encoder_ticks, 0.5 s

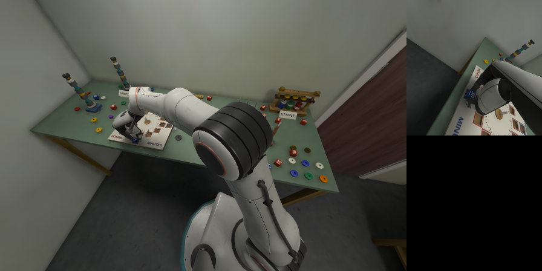R joints -68 30 86 22 44 -67, 233 682 820, 0 -1 -100, -21 98 0, 10, tips 22 44 176, 22 87 178, 9 64 89, -14 61 80, -31 60 72. Torso joints 348. Base. Head 24 54. Camera 7 189 1404, 54 24 -81, 41 -91 0
1272,2389,3022,2301,2543,1284,10,22,44,176,22,87,178,9,64,89,-14,61,80,-31,60,72,348,0,0,2048,2321,2662

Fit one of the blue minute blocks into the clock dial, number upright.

1272,2389,3021,2299,2544,1285,21,22,34,177,22,98,178,9,62,95,-14,58,84,-30,58,76,347,0,0,2048,2321,2662
